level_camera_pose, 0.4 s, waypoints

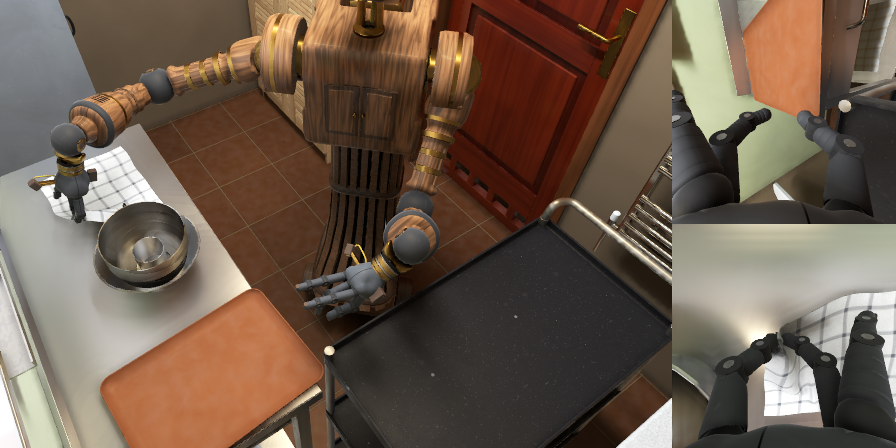R -674 1086 926, -23 96 -14, -57 -1 82, 0, tips 0 -14 146, 23 86 142, 0 4 148, -23 86 141. L -18 1036 607, -75 57 -33, 52 82 21, 29, tips 0 25 145, 23 -103 129, 0 -23 146, -23 -103 129. Camera 1180, 0 77 64, 100 0 0
R331771482477596486443499582000t500500500i500500500m500500500r500500500 L496759402425557467552582521029t500500500i500500500m500500500r500500500

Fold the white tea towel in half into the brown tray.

R334747481471594480441499581000t500507498i500508495m500490496r500501499 L495756402420547463551586500030
